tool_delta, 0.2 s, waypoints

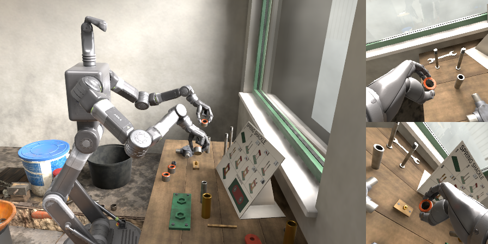R 94 625 1374, 3 99 -11, 100 -3 0, 33, tips 15 21 124, 24 68 125, 6 70 124, -10 43 56, -22 42 51. L 149 586 1702, 6 91 -41, -99 2 -11, 34, tips 15 -20 124, 24 -69 125, 6 -69 125, -10 -43 56, -22 -42 51. Base. Camera 739, 1 33 94, 100 -3 0

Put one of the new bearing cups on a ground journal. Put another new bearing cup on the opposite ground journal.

R496493497499500500485t502522495i499489497m500490496r500500500l501499501 L504507496501500500485t502478494i498512497m500512496r500500500l501501501 B509518495
